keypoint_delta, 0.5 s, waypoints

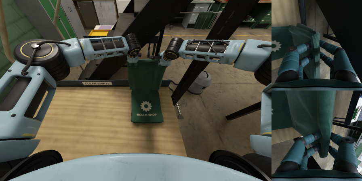R 175 403 516, 0 82 58, -1 -58 82, 3, tips 18 7 126, 19 26 130, -19 25 130, -19 7 126. L -18 393 529, -1 82 58, -1 -58 82, 4, tips 19 8 129, 19 -11 128, -19 -9 128, -19 10 129. Base. Head 0 54. Camera 821, 0 82 58, 100 0 0

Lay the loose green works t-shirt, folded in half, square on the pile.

R507506536499488518499492509t501517487i500465484m500466484r500525477 L506505535499491509499488518t500480488i500530481m500530480r500468478 B500500500 E499500
